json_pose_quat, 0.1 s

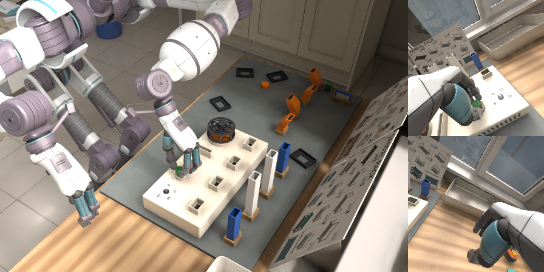R 641 -623 235, 0 0 -100, 97 -26 0, 45, tips 22 26 153, 30 90 155, 6 91 155. L 688 -298 111, 0 -11 -99, -100 1 0, 17, tips 21 -39 153, 34 -76 154, 9 -76 155. Base. Camera 1241 -1024 1077, -40 62 -68, 83 55 1
{"right": {"position": [0.641, -0.623, 0.235], "rotation": [0.000, -0.792, -0.610, 0.003], "gripper": 0.045, "thumb": [0.022, 0.026, 0.153], "index": [0.030, 0.090, 0.155], "middle": [0.006, 0.091, 0.155]}, "left": {"position": [0.688, -0.298, 0.111], "rotation": [0.039, 0.703, -0.709, 0.039], "gripper": 0.017, "thumb": [0.021, -0.039, 0.153], "index": [0.034, -0.076, 0.154], "middle": [0.009, -0.076, 0.155]}, "base": [0.000, 0.000, 0.000]}

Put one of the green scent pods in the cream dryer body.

{"right": {"thumb": [0.021, 0.026, 0.153], "index": [0.030, 0.090, 0.154]}, "left": {"rotation": [0.040, 0.703, -0.709, 0.039], "gripper": 0.018, "thumb": [0.021, -0.038, 0.153], "index": [0.034, -0.077, 0.154], "middle": [0.009, -0.077, 0.155]}}
